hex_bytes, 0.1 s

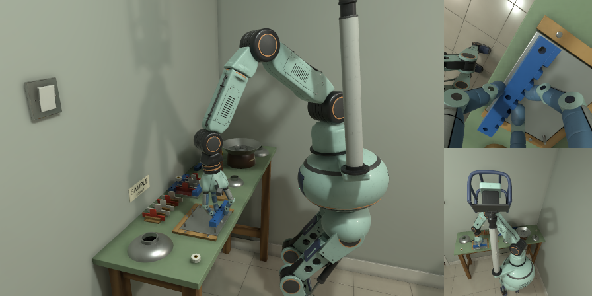R -24 580 1000, 10 99 0, -95 10 30, 24, tips 0 -26 147, 14 9 145, -15 9 145. Base. Camera 634, -1 33 94, 100 2 0

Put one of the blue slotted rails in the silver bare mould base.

801804823800800800F00800800800800800800800800800800800800
